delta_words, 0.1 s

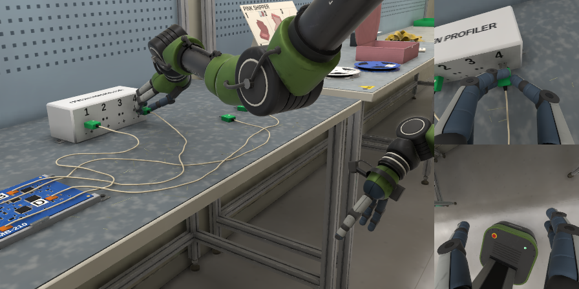R 291 508 855, -39 92 2, 64 26 72, 126, tips 0 -75 146, 12 74 147, -12 74 147. L -184 278 1083, -61 66 45, 73 24 64, 9, tips 0 14 144, 12 -4 142, -12 -21 147. Camera 1190, -1 33 94, 100 3 0

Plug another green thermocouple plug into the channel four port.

R right 0 L left 5 away 5 close 9t500490496i500500500m500517494
